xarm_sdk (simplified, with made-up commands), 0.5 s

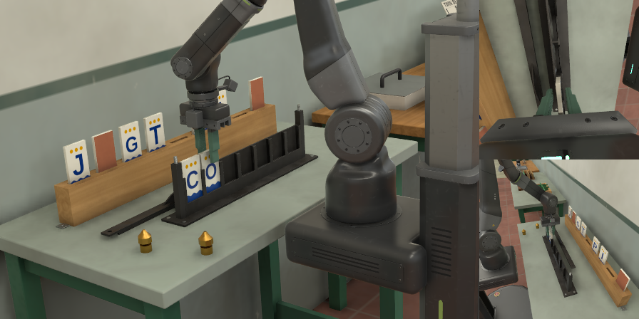R 416 60 116, 0 0 -100, -100 0 0, 24. Base. Camera -732 1320 671, 61 -73 -32, -78 -62 -7
arm.set_servo_cartesian([415.8, 60.4, 116.5, 179.9, 0.1, -89.8])
arm.set_gripper_position(186)
base.move(0.0, 0.0, 0.0)

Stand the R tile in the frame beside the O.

arm.set_servo_cartesian([415.3, 61.0, 124.4, 180.0, 0.1, -89.9])
arm.set_gripper_position(232)
base.move(-0.2, 0.2, 0.0)
